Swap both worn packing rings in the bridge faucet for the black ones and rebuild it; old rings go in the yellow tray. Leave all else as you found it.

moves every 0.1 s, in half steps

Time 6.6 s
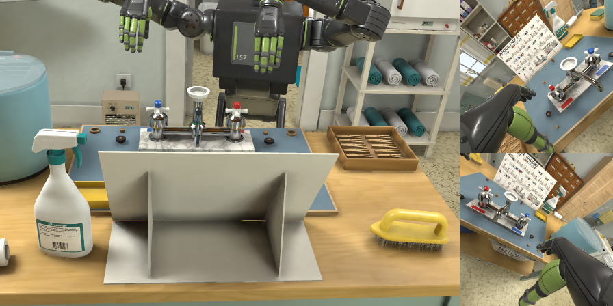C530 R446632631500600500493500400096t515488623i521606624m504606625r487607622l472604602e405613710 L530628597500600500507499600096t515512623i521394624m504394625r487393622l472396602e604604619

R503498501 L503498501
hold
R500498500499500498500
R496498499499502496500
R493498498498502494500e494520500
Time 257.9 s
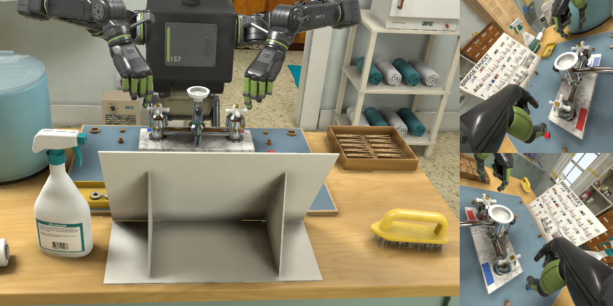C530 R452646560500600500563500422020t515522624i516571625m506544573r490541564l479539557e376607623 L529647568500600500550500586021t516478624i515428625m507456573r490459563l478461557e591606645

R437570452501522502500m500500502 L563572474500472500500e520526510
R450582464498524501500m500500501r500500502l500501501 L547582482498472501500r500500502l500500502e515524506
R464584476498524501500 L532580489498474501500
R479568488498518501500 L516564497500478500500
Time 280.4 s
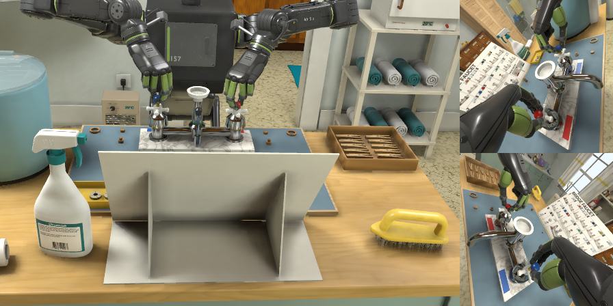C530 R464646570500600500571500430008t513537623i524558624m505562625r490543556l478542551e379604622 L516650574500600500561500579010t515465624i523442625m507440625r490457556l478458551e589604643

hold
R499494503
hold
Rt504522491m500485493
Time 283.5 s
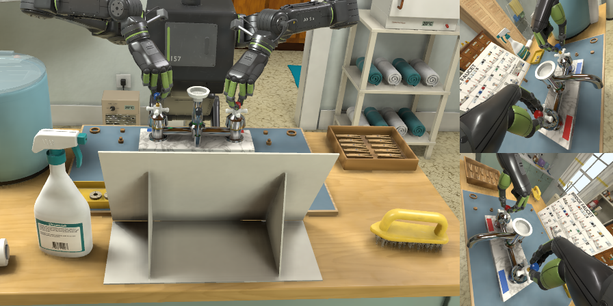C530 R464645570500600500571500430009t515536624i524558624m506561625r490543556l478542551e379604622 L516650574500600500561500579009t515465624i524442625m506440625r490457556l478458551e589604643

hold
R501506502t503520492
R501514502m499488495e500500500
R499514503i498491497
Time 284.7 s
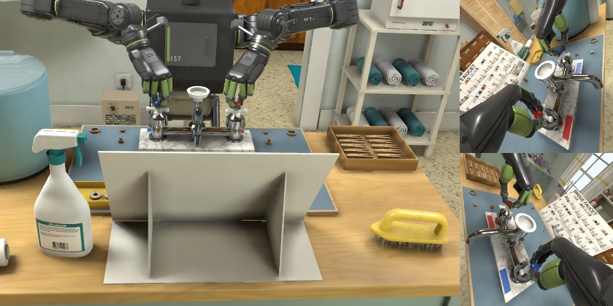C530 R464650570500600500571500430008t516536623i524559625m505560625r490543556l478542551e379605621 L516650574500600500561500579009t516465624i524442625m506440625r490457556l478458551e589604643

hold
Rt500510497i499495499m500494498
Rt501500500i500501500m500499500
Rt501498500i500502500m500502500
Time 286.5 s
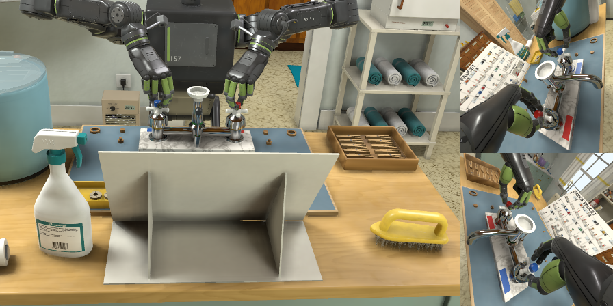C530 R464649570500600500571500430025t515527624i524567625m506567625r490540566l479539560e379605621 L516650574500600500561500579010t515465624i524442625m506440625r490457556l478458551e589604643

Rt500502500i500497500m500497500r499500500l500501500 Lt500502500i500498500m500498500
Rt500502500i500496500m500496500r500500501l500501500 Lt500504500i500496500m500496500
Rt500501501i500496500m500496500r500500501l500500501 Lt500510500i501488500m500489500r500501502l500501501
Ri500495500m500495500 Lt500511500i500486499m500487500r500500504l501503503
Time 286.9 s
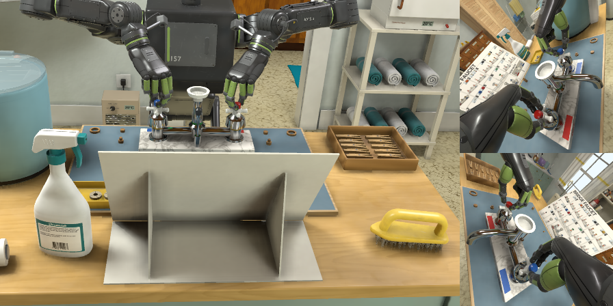C530 R464649570500600500571500430014t515532624i524561626m506561625r490540566l479540560e379605621 L516650574500600500561500579019t515470624i525437626m506435625r490457556l478458551e589604643

Rt500504499m500498499r500500499 Lt500507500i499491499m500493500r500502506l501502505
Rt502517494i498492497m499492496r500500497l500500498 Li499497500r500501503
Rt503528488i497487494m499487493l501500497 Lm500502500r500503504l500500502
Rt503526489r500500497 Lr500502503l500500503
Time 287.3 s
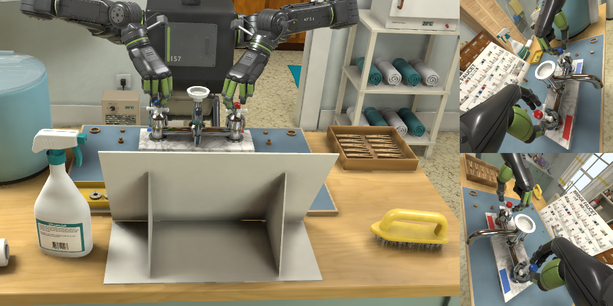C530 R464649570500600500571500430011t515534624i524559625m506560625r490540565l478539559e379605621 L516650574500600500561500579035t515477624i524428625m506428625r490459561l479461555e589604643

Ri498486495m500487494r500500497l501501497 Lr500501503
Rt501518494i498490497m500490496r500500497 Lr500500502l500500503
Rt501517494i498490497r500500497l500500498 Lr500500502
Rt501516494i498491497r500500497l500500498 Lr500500502
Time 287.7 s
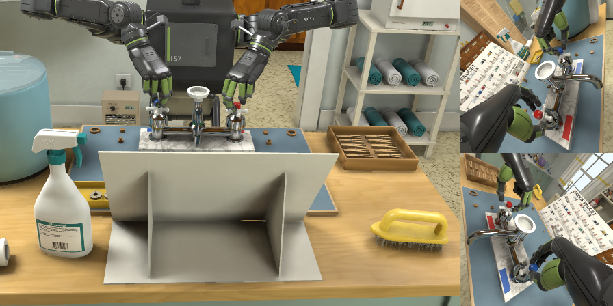C530 R464649570500600500571500430010t515534624i524559625m507560625r490540561l479540555e379605621 L516650574500600500561500579034t515477624i524429625m506429625r490460565l478461559e589604643

Rt501515495i498492497m499491496l500500498 Ll501500501
Rt501514495r500501497l500501498
Rm499492497l500501498
Rm500492497l500501498
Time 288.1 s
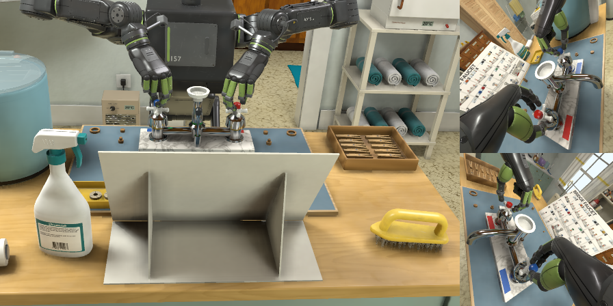C530 R464649570500600500571500430011t515534624i523559625m506560625r490541558l478541552e379605621 L516650574500600500561500579034t515477624i524429625m506429625r490460567l479461560e589604643

R501500502r500501499
R501506502
R499510503
R499512503t501515495m500491496r499501499l500501499
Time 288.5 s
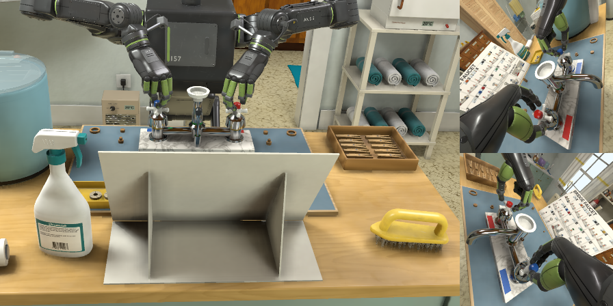C530 R464650570500600499571500430010t515534623i523559625m506560625r490541557l478541552e379605621 L516650574500600500561500579034t515477624i524429625m506429625r490460567l479461560e589604643

R499510503t501518494i499491497m500490496
R499510503t502522492i499489496m499489495r500501499
Rt502525490i498488496m499488495
Rr500501500
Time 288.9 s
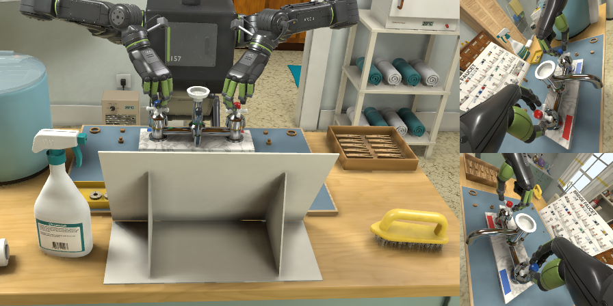C530 R465650570500600499571499430009t515534624i524557625m506559624r490542556l478542551e379605621 L516650574500600500561500579034t515477624i524429625m506429625r490460567l479461560e589604643

Rt502524490
Ri498490496m500489496
R497504503t501522491m500490496
R497500503t501521492i498491497m500490497
R499498503t501520493m500491497
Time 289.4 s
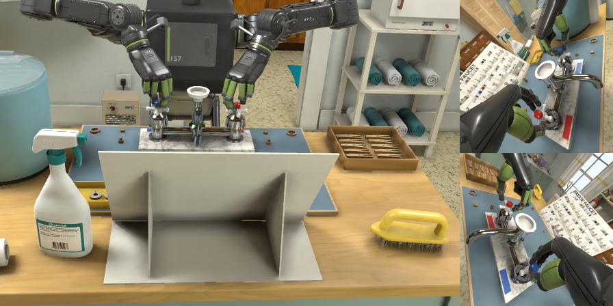C530 R465650570500600499571499430009t515534624i524557625m506559624r490543556l478542551e379605621 L516650574500600500561500579034t515477624i524429625m506429625r490460567l479461560e589605643

R499496503t501519493i498492497 L499498503
hold
R499496504t500511496i499495498m500494498r500500499
hold
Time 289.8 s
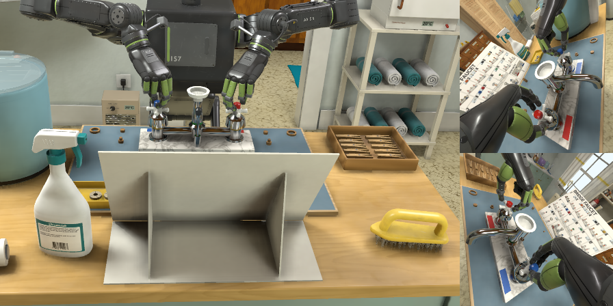C530 R464650570500600500571500430010t515534624i524558625m506560625r490543556l478542551e379605621 L516650574500600500561500579034t515477624i524429625m506429625r490460567l479461560e589604643

R499496503t499510497
hold
Rt500513496i499494498m499493497
hold
Rt500507498i499497499m500496499
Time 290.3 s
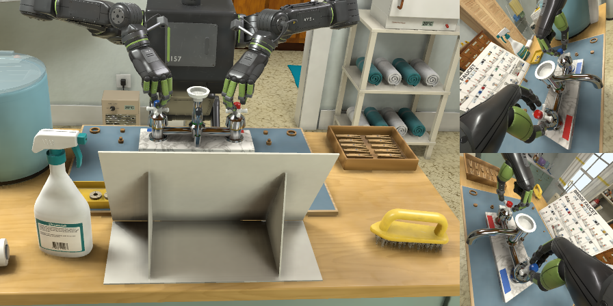C530 R464649570500600500571500430010t515534624i524559625m506560625r490543555l478542551e379605621 L516650574500600500561500579034t515477624i524429625m506429625r490460567l479461560e589604643

Rt500499500i499500500m501500500
Rt500497500i500502500m501502500
Rt500496500i500504500m500504500
Rt500490500i500511500m500511500r500499502l500499501
Ri500513499m500512499r500498506l501497503
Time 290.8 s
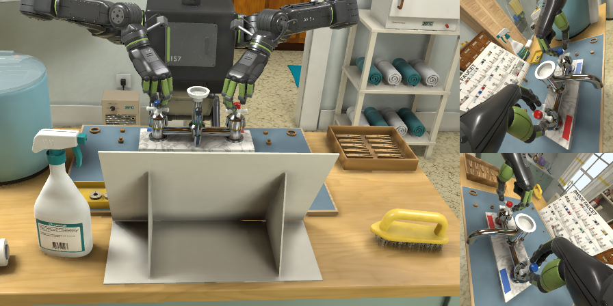C530 R464649570500600500571500430020t515529624i524564625m506565626r490543556l478542551e379605621 L516650574500600500561500579034t515477624i524429625m506429625r490460567l479461560e589604643

Ri500508500m500508500r500499504l500498504
Rt500498500m500502500r500497504l501498506
Rr500499505
Rl501500504
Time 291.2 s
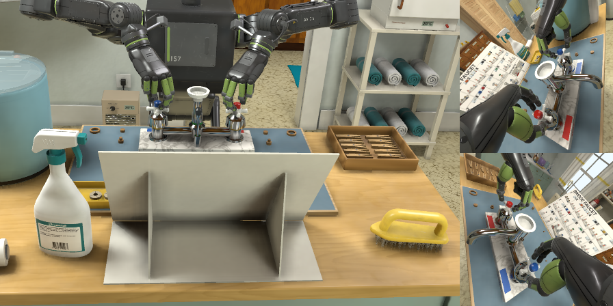C530 R464649570500600500571500430035t515522624i524572625m506572625r490539562l478539557e379605621 L516650574500600500561500579034t515477624i524429625m506429625r490460567l479461560e589604643

Rm500499500
R501496502r500500502l500500502
hold
Rr500500501
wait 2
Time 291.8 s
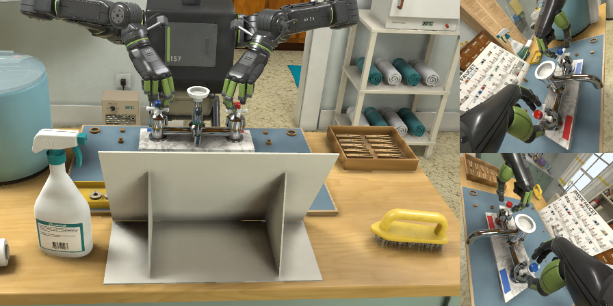C530 R464649570500600500571500430034t515522624i524572625m506571625r490540566l478539560e379605621 L516650574500600500561500579034t515477624i524429625m506429625r490460567l479461560e589604643

R499490503500504500500t500487500i500512500m500513500 L501488502500496500500t500513500i500488500m500487500
R499480503500508500500t500482500i500518500m500518500 L501478502500490500500t500518500i500482500m500482500
R501466502500512500500 L499466503500484500500m500484500
R499456503500516500500i500508500 L499456504500480500500
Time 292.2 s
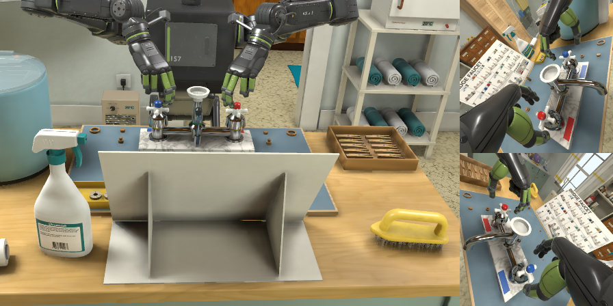C530 R464645570500600500568500426065t515507624i524587625m506587625r490540566l478539560e380603622 L516646574500600500556500583064t515492624i524413626m506413625r490460567l479461560e588602643

R494444506499518498500e508466516 L506442506500478500500
R482434510500520500500 L517430511500478500500
R460426518500520500500 L536426524500478500500e507470538
R438428523500518500500 L558430535499478498500e519478550
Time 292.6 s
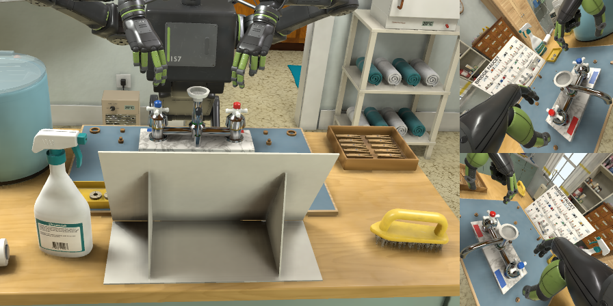C530 R458630572500600500555500416070t515504624i524589626m506589625r490540566l478539560e379597627 L522631577499600500539500592070t515496624i524411625m506411625r490460567l479461560e587596648

R421440529500518500500 L572442543499478498500e532494557
R418456532500518500500 L574456544500480500500e536504555
R429474527500514500500 L565474537500484500500
R447488518501510502500 L548488528500488500500
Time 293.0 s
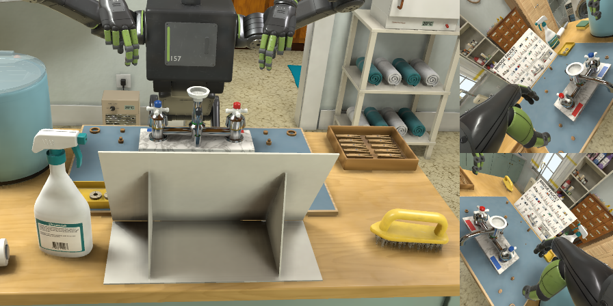C530 R442622578501600499545499411070t515504624i524589626m506589625r490540566l478539560e369597637 L536623586499600499527501596070t515496624i524411625m506411625r490460567l479461560e594596660

R472496510 L526496514
hold
R500498500500500500500
L498498501
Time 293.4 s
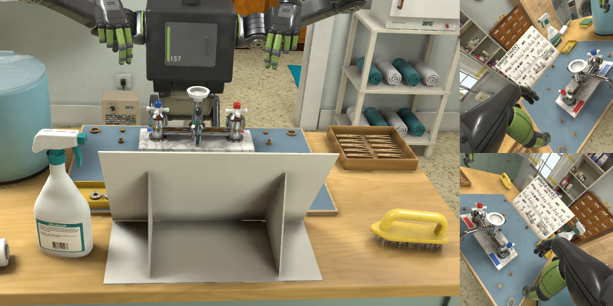C530 R440622578500600500543500410070t515504624i524589626m506589625r490540566l478539560e367598638 L538623587499600499525501597070t515496624i524411625m506411625r490460567l479461560e596597662

R501498502
hold
hold
hold
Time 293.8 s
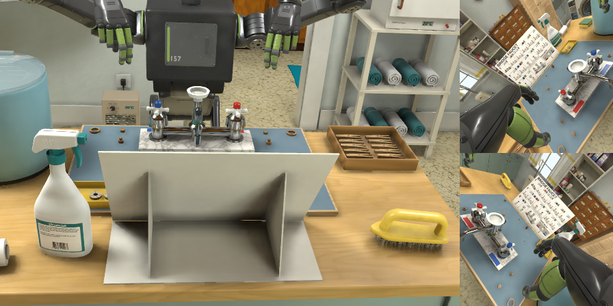C530 R440622578500600500543500410070t515504624i524589626m506589625r490540566l478539560e367598638 L538623587499600499525501597070t515496624i524411625m506411625r490460567l479461560e596597662

hold
hold
hold
hold
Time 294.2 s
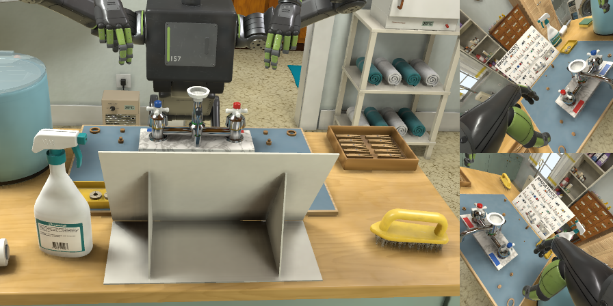C530 R440622578500600500543500410070t515504624i524589626m506589625r490540566l478539560e367598638 L538623587499600499525501597070t515496624i524411625m506411625r490460567l479461560e596597662

done
